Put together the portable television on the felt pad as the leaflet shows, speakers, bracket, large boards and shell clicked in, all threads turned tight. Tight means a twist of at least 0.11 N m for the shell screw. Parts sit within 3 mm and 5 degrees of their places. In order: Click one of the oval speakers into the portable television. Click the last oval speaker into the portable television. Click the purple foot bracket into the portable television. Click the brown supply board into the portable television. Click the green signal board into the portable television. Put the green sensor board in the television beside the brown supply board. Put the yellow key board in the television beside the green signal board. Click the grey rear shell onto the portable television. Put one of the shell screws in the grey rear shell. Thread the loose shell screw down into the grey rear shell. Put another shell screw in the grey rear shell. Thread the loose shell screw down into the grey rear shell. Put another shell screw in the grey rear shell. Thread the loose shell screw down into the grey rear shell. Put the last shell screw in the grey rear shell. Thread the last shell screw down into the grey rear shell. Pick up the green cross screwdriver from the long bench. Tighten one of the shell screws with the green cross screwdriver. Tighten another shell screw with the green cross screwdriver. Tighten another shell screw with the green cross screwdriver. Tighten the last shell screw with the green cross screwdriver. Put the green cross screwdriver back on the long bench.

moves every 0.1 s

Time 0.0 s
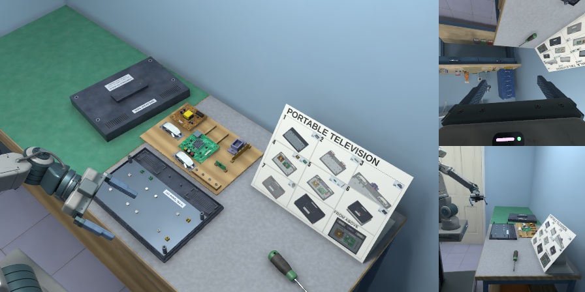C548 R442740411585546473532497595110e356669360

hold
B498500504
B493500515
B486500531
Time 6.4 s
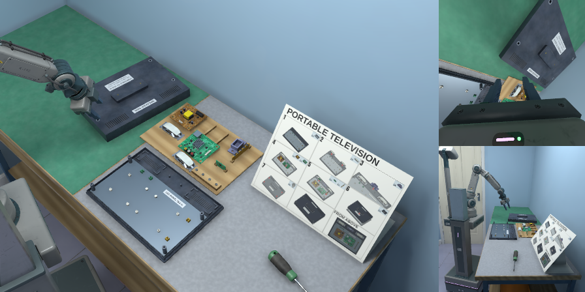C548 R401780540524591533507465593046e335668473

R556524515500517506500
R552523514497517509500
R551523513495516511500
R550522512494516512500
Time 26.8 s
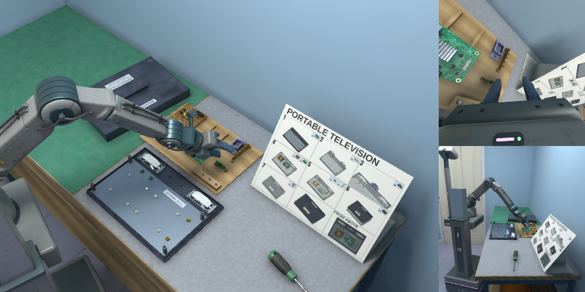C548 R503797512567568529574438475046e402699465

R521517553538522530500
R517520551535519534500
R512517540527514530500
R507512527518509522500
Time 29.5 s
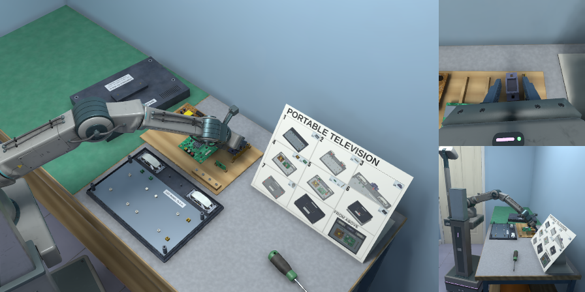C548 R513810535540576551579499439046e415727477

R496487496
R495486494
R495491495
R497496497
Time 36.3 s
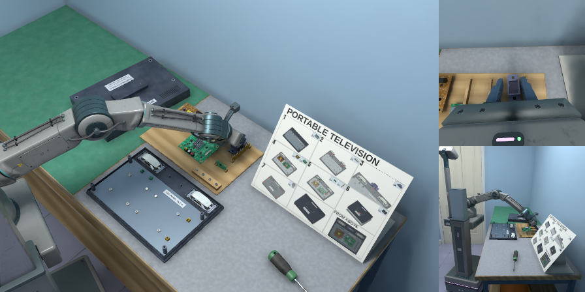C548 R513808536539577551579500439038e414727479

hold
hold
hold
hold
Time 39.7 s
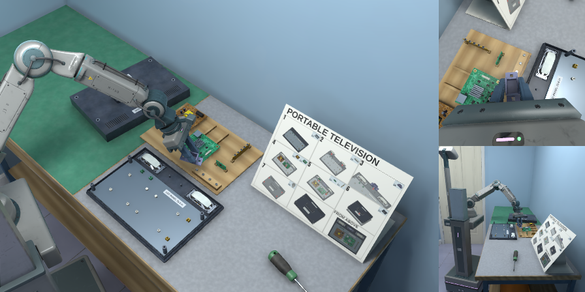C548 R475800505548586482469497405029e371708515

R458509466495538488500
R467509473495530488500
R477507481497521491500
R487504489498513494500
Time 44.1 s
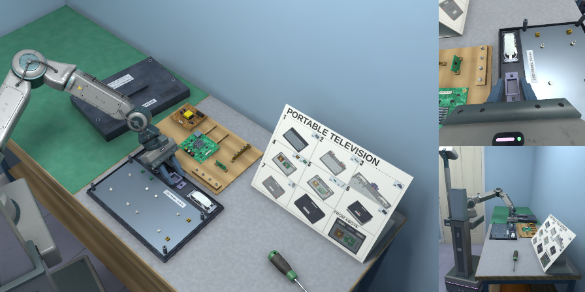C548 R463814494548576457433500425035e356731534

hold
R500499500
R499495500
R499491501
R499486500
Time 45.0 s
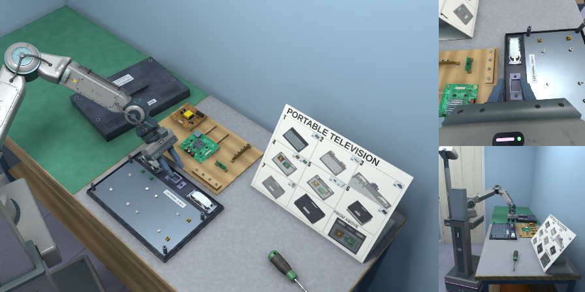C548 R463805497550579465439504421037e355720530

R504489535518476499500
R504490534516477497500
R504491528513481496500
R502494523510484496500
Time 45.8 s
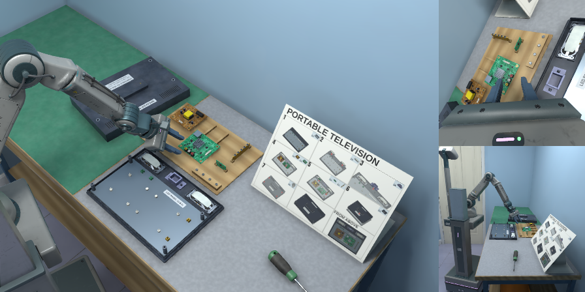C548 R465798520563575522489536408040e379686482

R504494558499468488500
R503500563490467490500
R502508562482468495500
R500515558477470501500
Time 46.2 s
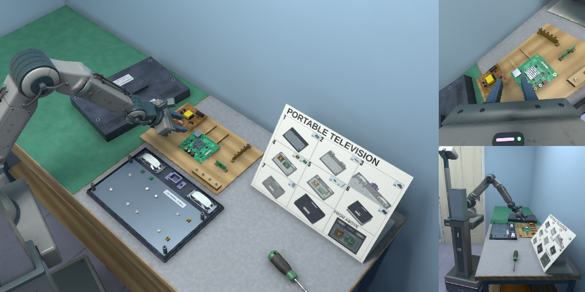C548 R466797544557571541535524410040e386691482

R500518552476471505500
R498519548477472508500
R499517538481476509500
R499512526487483507500
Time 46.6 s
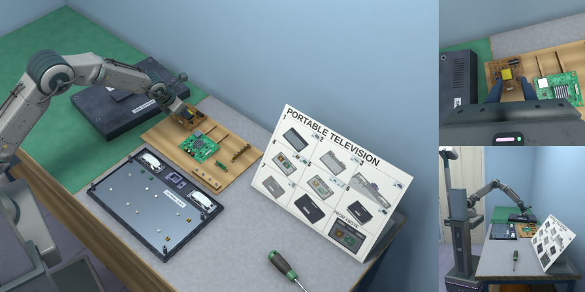C548 R466805564535587534567502426040e390704496

R499506514493490504500
hold
hold
R500500500
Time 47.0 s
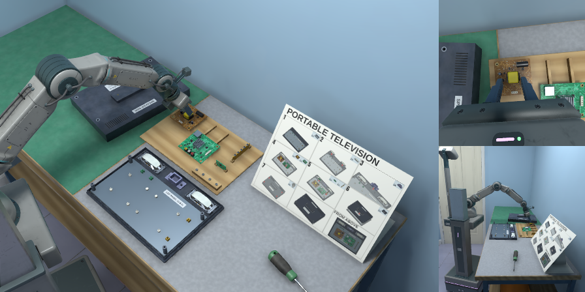C548 R466806567529591531573500432040e392709499

R500500500500500500500
hold
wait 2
R503501503
R507503505
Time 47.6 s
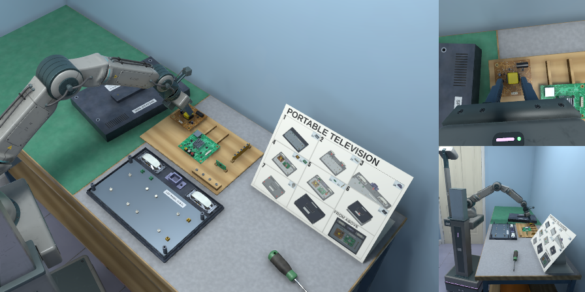C548 R467807568529591531573500432040e392709499

R507509505500499500500
R506514503
R503514502
R501510501
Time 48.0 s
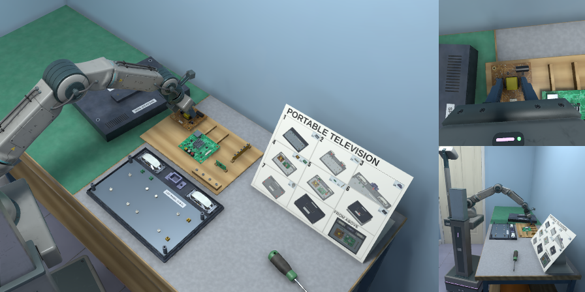C548 R469812570528591531574500433040e395714500

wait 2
R500500500
hold
R500500500500500500460
hold
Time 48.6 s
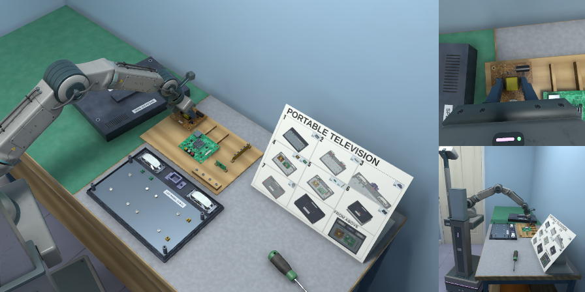C548 R469813570528591531574500433033e395715501

hold
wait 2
R500497500
R500493500
R500487500
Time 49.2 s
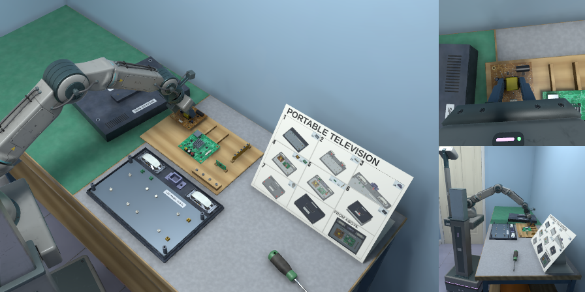C548 R469811570528591531574500433033e395714500

R499483499
R495481493
R491481484
R484481470
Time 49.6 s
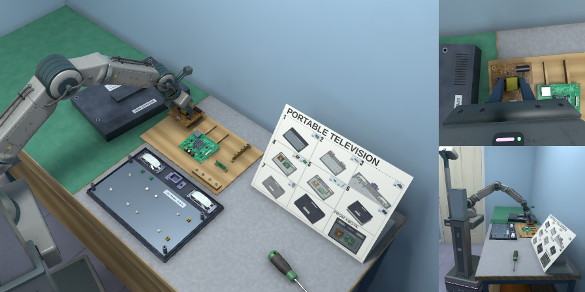C548 R466803565528591531574500433033e392708498

R478484457
R473488448
R470493445
R469497444
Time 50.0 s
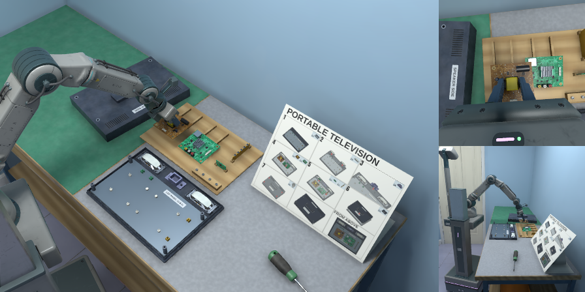C548 R455799544529590531574500433033e386692484

R469499443
R469500443
R469500443
R469500443
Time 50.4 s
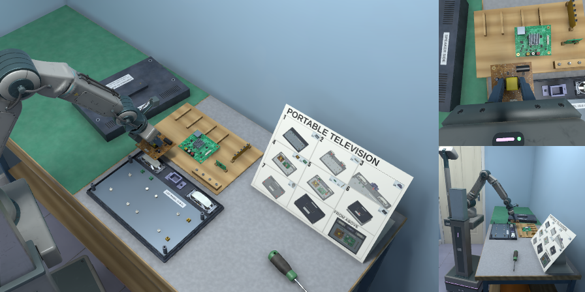C548 R443799521529590531574500433033e380682468

R470500443
R471503445
R472506448
R474509452
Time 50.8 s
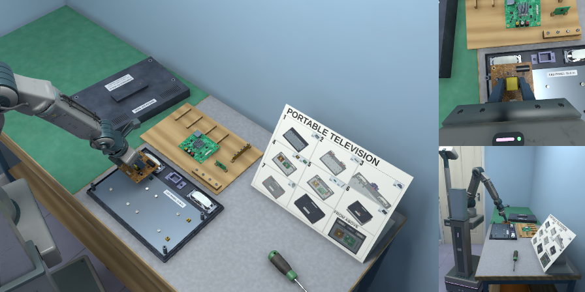C548 R431801499529591531574500433033e374676451

R477511458
R483510469
R489507480
R495503490
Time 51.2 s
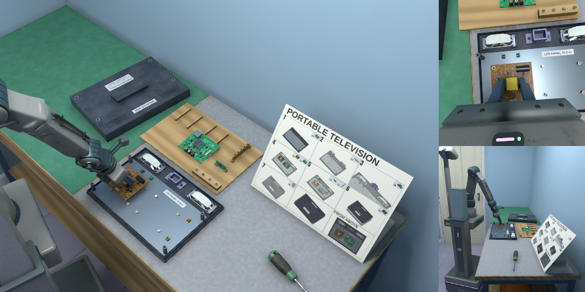C548 R425804488528591531574500433033e373675440

hold
hold
hold
hold
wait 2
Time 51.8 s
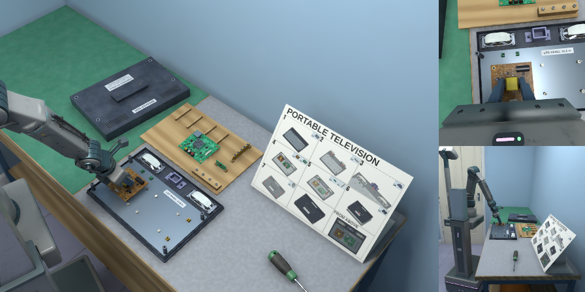C548 R424804487528591531574500433033e373675439

R501503500
R501507500
R502511500500499500500
R501512500
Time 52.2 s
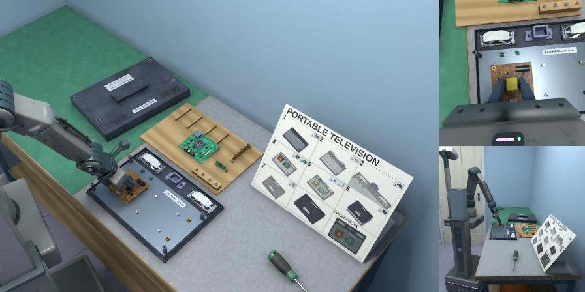C548 R425808487528591531575500433033e376677439

R500512500
R500511500
R500511500
R501511500
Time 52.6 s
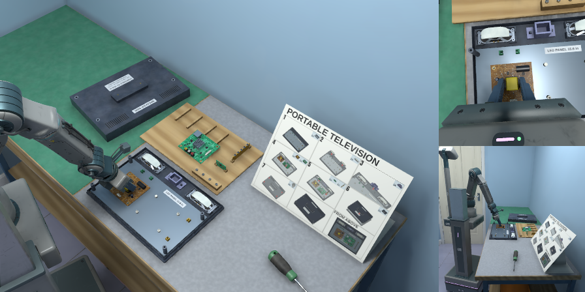C548 R425811487528590532575500433033e381679439

R501514501
R501516501
hold
hold
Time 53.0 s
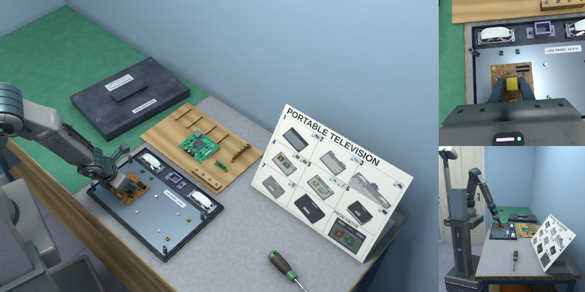C548 R425811487529590532575500433033e381680439

R501511501
R501506500
R500502500
R500498500
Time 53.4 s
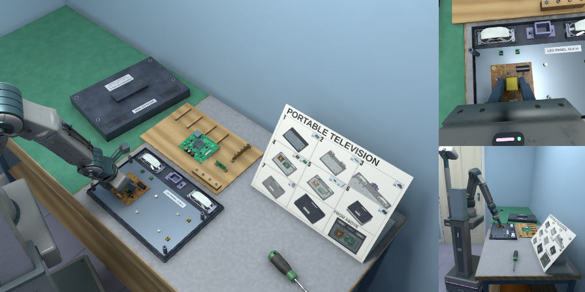C548 R425811487529590532575500433033e381680438

R500497499
hold
hold
R500500500500500500500
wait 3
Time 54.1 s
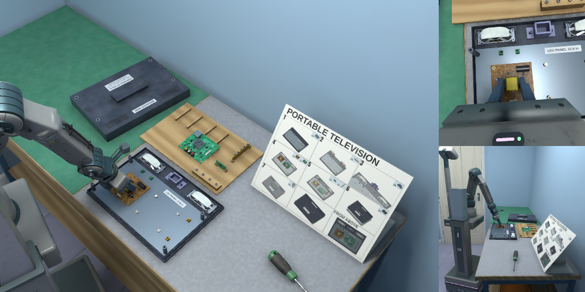C548 R425811487529590532575500433033e381680438

R500500500500500500510
R500500500500500500505
R499500500
hold
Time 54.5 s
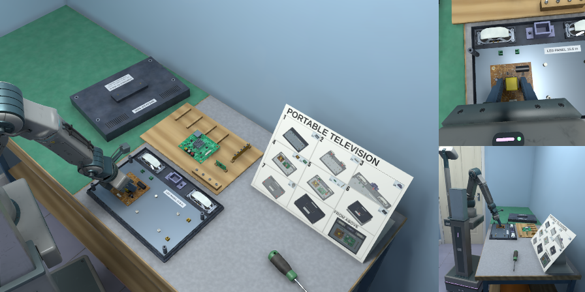C548 R425811487529590532575500433038e381680438

hold
R500497500
R500493500499500501500
R500487500
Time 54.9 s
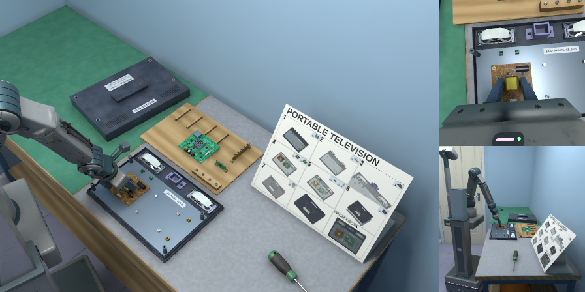C548 R425809487528591532575500433038e379679439

R500484500
R505482504500501497500
R513482510501502493509
R527483521501503486500
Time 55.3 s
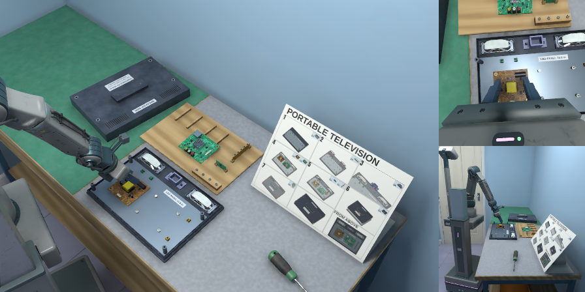C548 R429802489535588531573495432047e373675441

R540484530502504479500
R547486539503504477500
R550489542503504479500e522514532
R551494543504503486500
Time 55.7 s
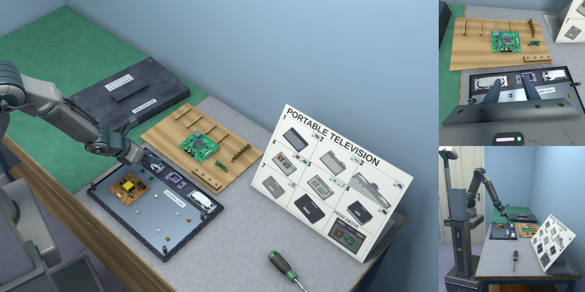C548 R448796505560573532565478428047e377677454

R549499543505501493500
R546503542508499499500
R542507541509497504500
R539510538510496506500
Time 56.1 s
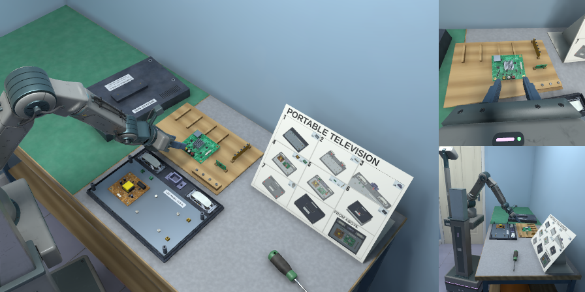C548 R464798520560570539566484427047e390687459

R535511536511495507500
R528509527509496506500
R519505517507497504500
R509503510504499502500
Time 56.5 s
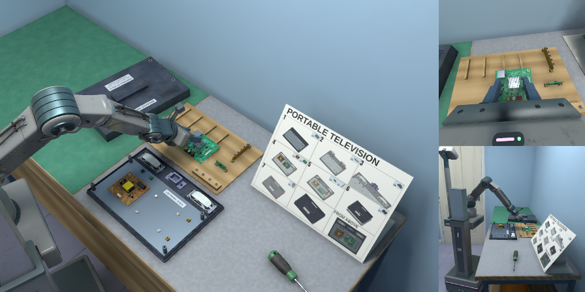C548 R476801532552569551571499429047e402698456

hold
R501500501
hold
hold
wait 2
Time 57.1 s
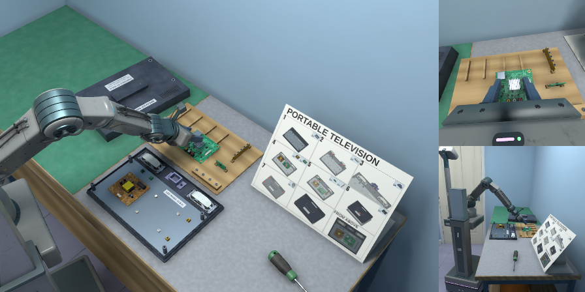C548 R476801533552568551571500429047e404700455

R502505501
R504510502499501499500
R505517503498502499500
R505520504498502499500
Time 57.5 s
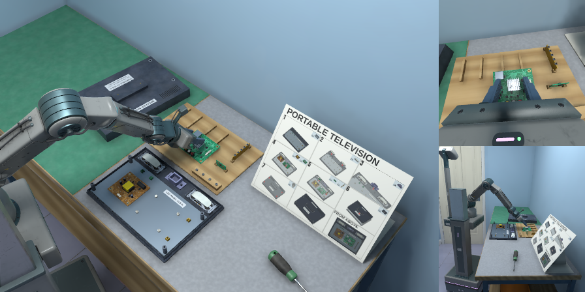C548 R478806534553569549569498428047e405702458

R504521502
R503518501
R501513500
R501509501
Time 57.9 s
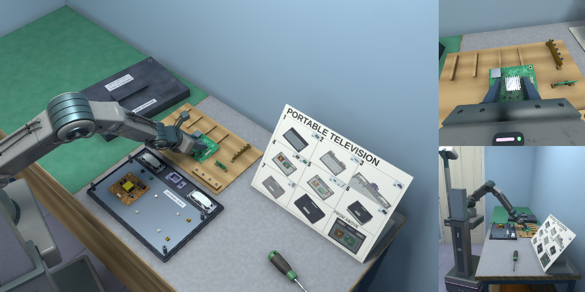C548 R479813534554569549569497428047e408707460

hold
hold
hold
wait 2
R500500500500500500460
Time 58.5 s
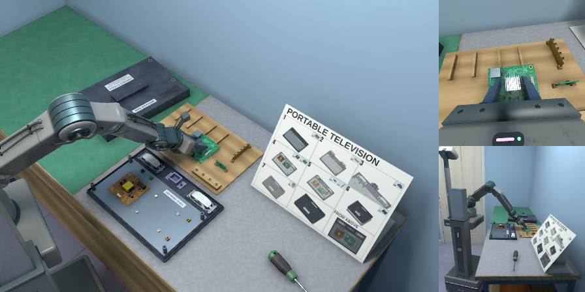C548 R479814535554569549569497428047e409708461

R500500500500500500460
R500500500500500500467
hold
hold
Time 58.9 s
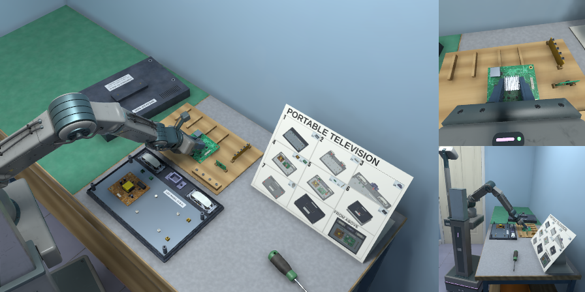C548 R479814535554569549569497428031e409708461

Re497498507
Re494495513
Re493494515
Re492495516
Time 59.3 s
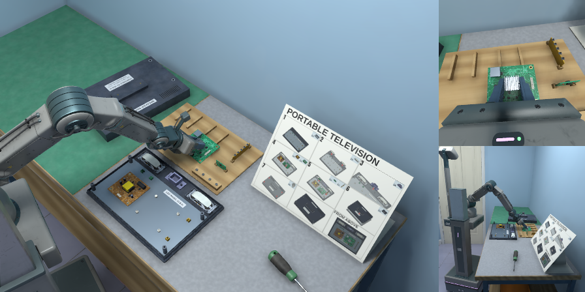C548 R479814535554569549569497428031e407707465

Re492495516
Re492496517
Re492496518
Re491497519
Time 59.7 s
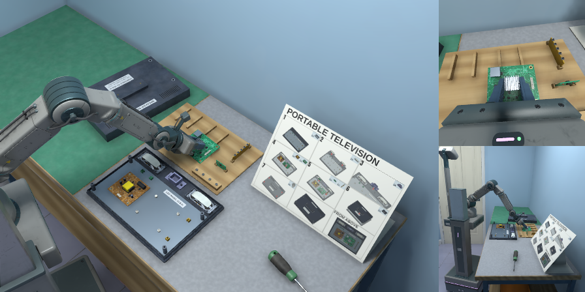C548 R479814534554569549569497428031e404705472

Re490497521
Re488498523
Re487499525
R500499500e487499524
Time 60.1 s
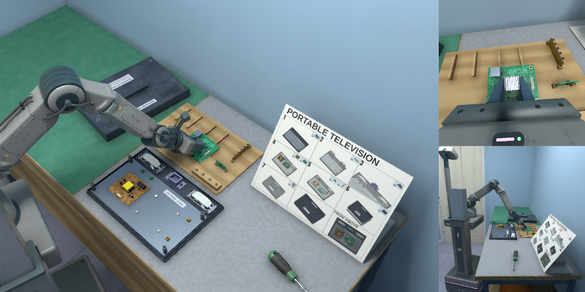C548 R479814534554569549569497428031e399704481

R500496500
R500492499
R500486499
R499481497
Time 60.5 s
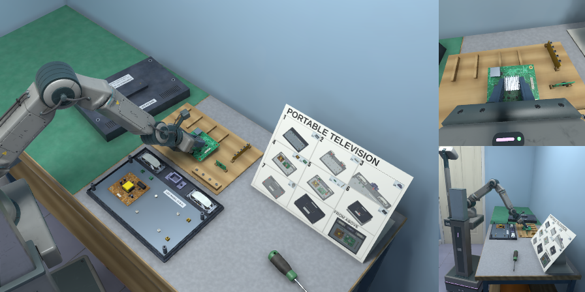C548 R479810534554569549569497428031e397702483

R495478489
R490478476499499501500
R483479459499499502500
R478482447499498502500
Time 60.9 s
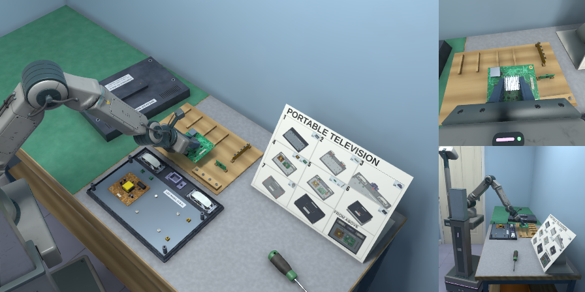C548 R474801522552570548570497428031e393693473

R474489440499498503500
R474495437498498503500
R473499436498498503500
R473501436498498503500
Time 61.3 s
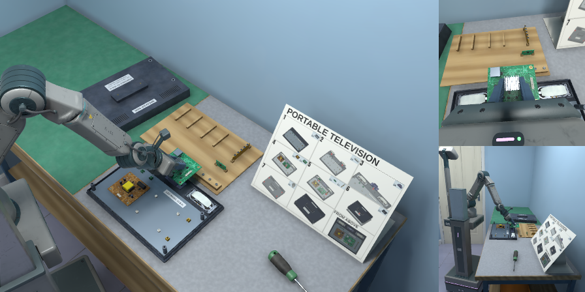C548 R464799497548573548572498430031e387684458

R473503437499498503500
R475506439499498503500
R477511444499498503500
R480514451498498502500
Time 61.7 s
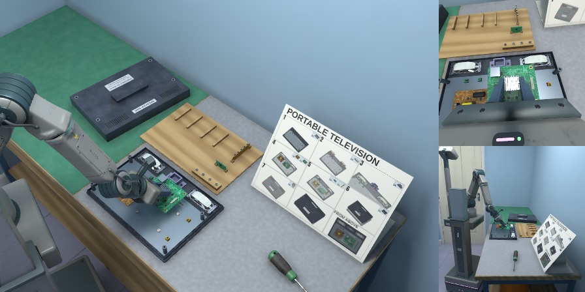C548 R455801475545575548573500432031e383681447

R485512464499498502500
R490508478
R496504490
hold
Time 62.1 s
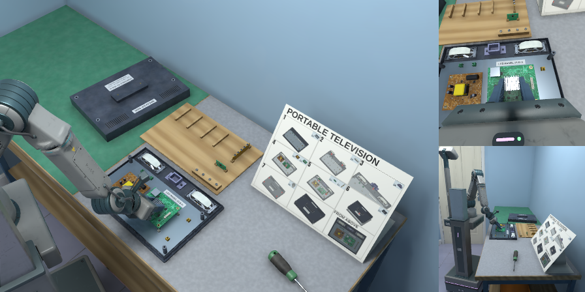C548 R450805464543576548575500433031e385682443

R500500500
hold
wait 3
R500503500
R499507500499500500500
